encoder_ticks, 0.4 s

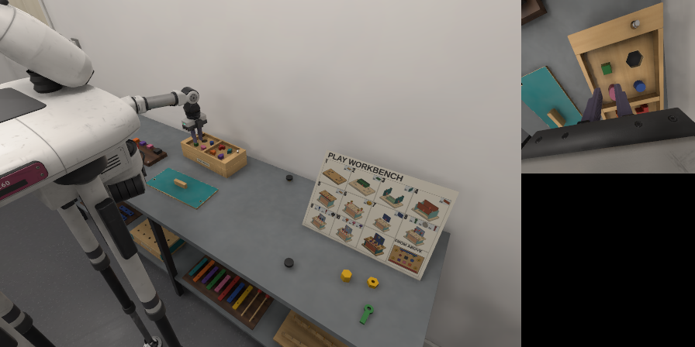R joints -69 100 97 85 79 83 -98, 756 261 940, 0 0 -100, 99 -11 0, 23. Torso joints 656. Base. Camera -51 -714 1651, 64 47 -61, 58 -81 -3
1262,3190,3156,3018,2950,2998,928,23,656,0,0,2048

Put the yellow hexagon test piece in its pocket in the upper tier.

1271,3202,3136,3179,2950,2988,865,43,656,0,0,2048
